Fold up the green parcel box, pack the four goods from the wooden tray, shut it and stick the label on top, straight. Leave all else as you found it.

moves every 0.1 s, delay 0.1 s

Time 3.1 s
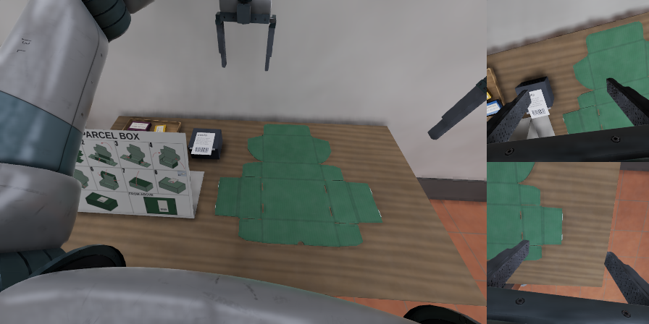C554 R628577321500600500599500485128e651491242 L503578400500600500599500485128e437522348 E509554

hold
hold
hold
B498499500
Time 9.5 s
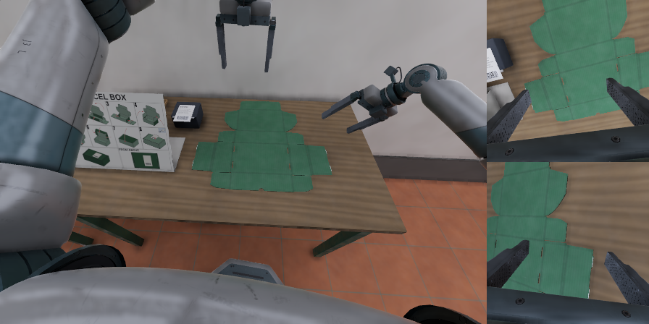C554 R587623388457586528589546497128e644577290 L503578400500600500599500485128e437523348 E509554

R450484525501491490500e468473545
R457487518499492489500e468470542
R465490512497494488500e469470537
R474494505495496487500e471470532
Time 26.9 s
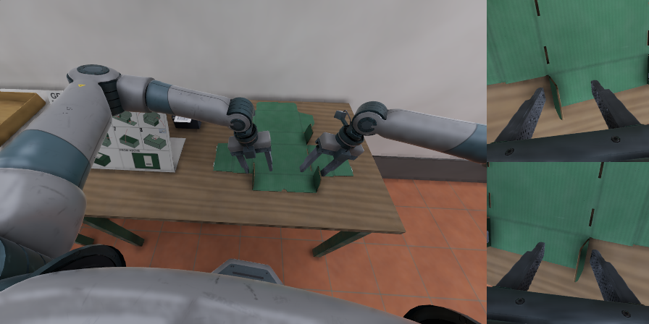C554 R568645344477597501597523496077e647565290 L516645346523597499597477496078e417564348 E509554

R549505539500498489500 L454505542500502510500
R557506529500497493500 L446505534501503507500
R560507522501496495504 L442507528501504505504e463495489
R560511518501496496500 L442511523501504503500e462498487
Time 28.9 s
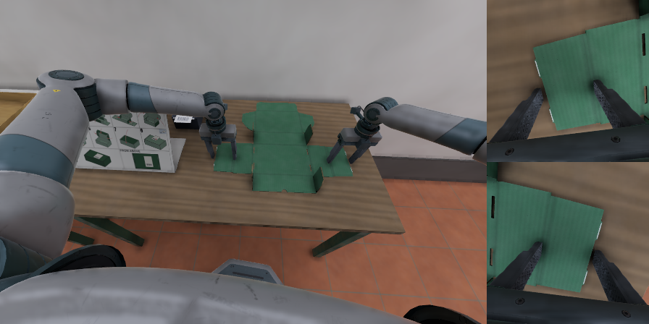C554 R605661366495600500600505502086e645568293 L481661371505600500599495489087e403565343 E509554

R493497500508500500500 L506497499507500499500
R495492500515501500500 L505492499515499498500
R495486500521502501500 L505486500521497497500
R493481500522505501500 L507481500522495497500
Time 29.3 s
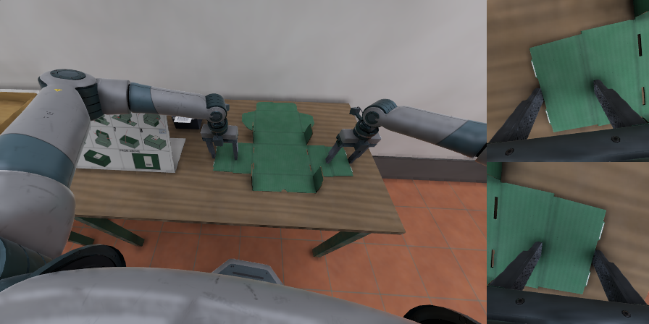C554 R604659365497599510600503502086e649567287 L482660370504599510599497489087e401564342 E509554

R490478503516509503500 L510478502515491496500
R488478506507511505500 L511477504507488495500
R488481505500507508500 L511481503499492492500
R489486502496501509500 L509487501495499491500
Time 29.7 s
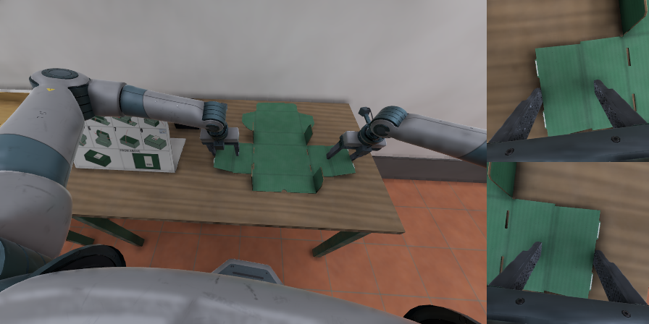C554 R603653367497596527600505493087e653566283 L484653372505596527600496498087e400564342 E509554

R492491498494496510500 L506491498493504490500
R492493497494494511491 L506492497493506490491
R494494497494495512500 L505493497493505489500
R494496498494496513490 L504495498493504488483
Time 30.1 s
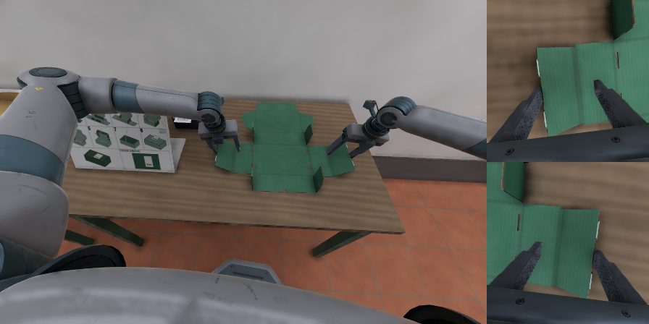C554 R601649367486597520599515494079e653565282 L485649371515597519599485497087e395562339 E509554

R496497499494498513500 L503496499493502488500
R498497500494498513488 L501497499493502488471
R499498500495498512500 L501498499494502488500
R500499500495497512487 L500499500494503488488
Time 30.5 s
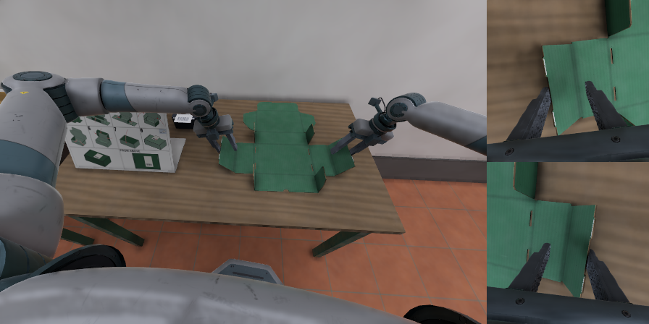C554 R600648366474596513596527496058e653566282 L486648371526596511597474496058e391563337 E509554

R500500500496497511500 L500500500494503488500
R500500500496497511481 L500499500494503489480
R500500499495498508500 L500499499495502492500
R499499499495499504483 L501499498495501495483e499502500
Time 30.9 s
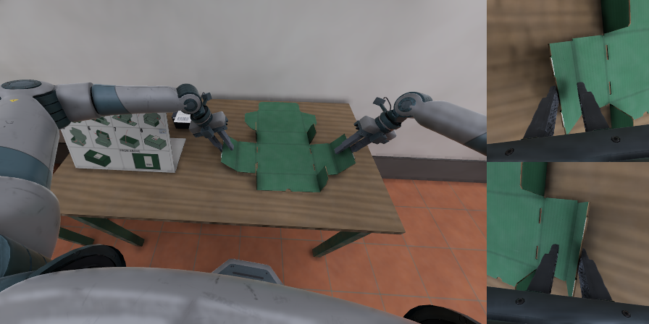C554 R601647367460591506591541497027e652569283 L486648371540592502592460495027e385567332 E509554

R498500499e496499509 L501500498
R498501499498500500500e498498505
R498500499 L500501499
hold
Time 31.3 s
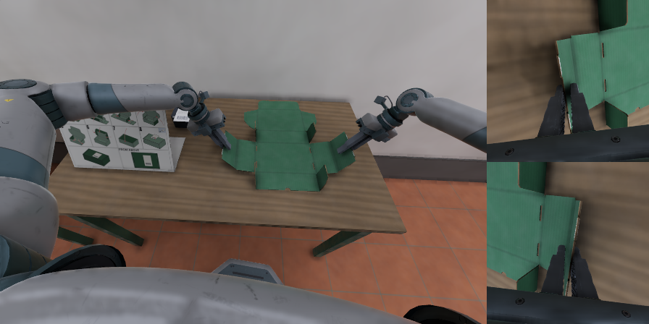C554 R600646366458591501590542496010e651567285 L486646371543590499590457497010e384565332 E509554

hold
R499500499500500500490 L501500499500500501495
L501500499500500501495
L500501499
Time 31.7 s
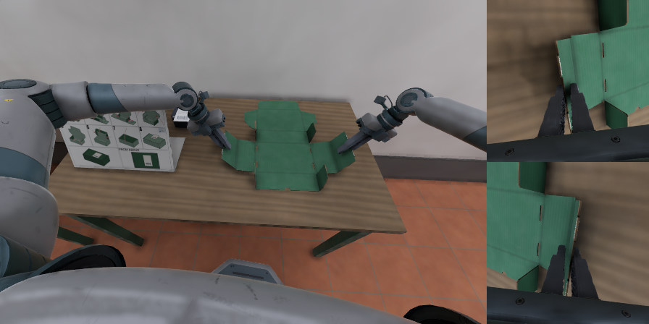C554 R600646366458591501590542496010e651567285 L486646371543590499590457496003e385565333 E509554

R502499500
hold
hold
hold
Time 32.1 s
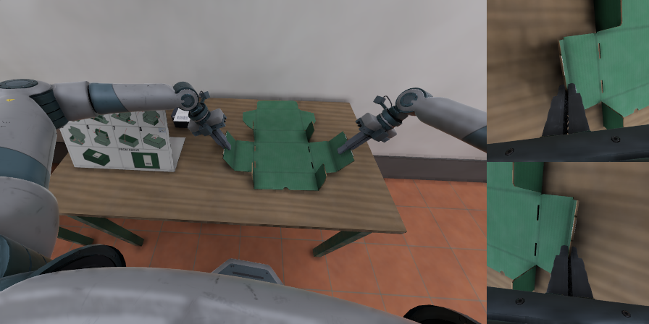C554 R600646366457590501590543496002e650567285 L486646371543590499590457497003e385565333 E509554

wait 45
R501493502500500496500 L502493501500500504500
R499484504500500492500 L508485502500500507500
R492473505500500487500 L515474502500500513500
R483467503500500483500 L521468500501500517500
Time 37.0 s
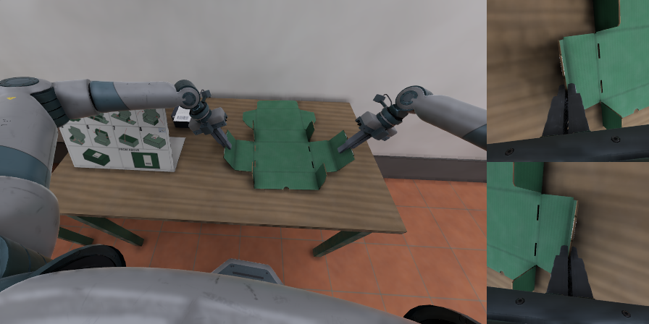C554 R600644367459591501591541496002e650566286 L488644371541591499591459497003e387564334 E509554

R471466502500500481500 L529465498501500520500
R465468501499500481500 L535467497501500520500e567463531
R462473501499500483500 L537473497500501517500
R463479501499500486500 L536479497500501514500
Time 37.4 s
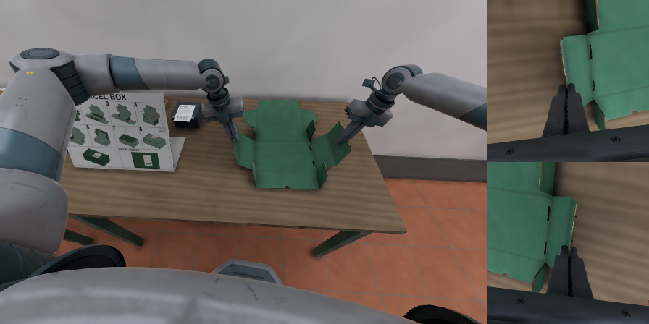C554 R592633368481598500598519496002e646557294 L496633372520598500598480497003e404553344 E509554

R468487500500500490500 L531486497500501510500
R475491500500500493500 L525491497501500507500
R484496500 L515496497
R492498500500500499524 L508498498500500501524
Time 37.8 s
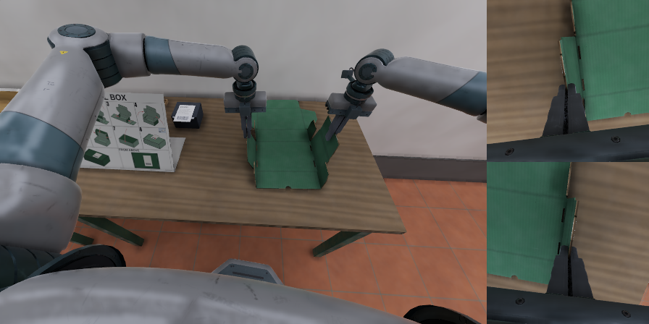C554 R581627369496600500600504497002e637551304 L507628371504600500600496497003e425546350 E509554

hold
hold
hold
R500499498500501501504 L499498499501500500507
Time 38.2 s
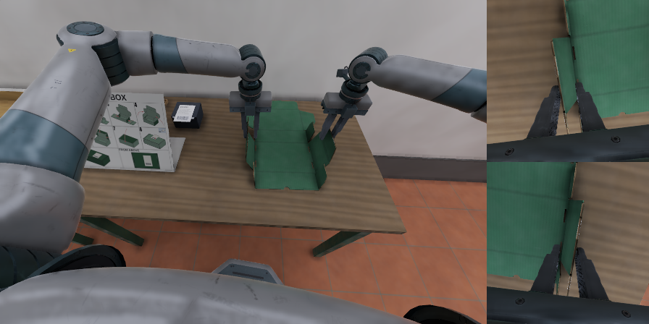C554 R580627369497600500600503497026e636551304 L509627371503600499600497497027e425546350 E509554

R501494498 L497490499500500499500
R502488499500500501512e502492498 L495481500500501498514e495496499
R504476499500500502500e504486496 L494472504500506497500e489486497
R502468496500500502500 L495472509500511497505e491484497
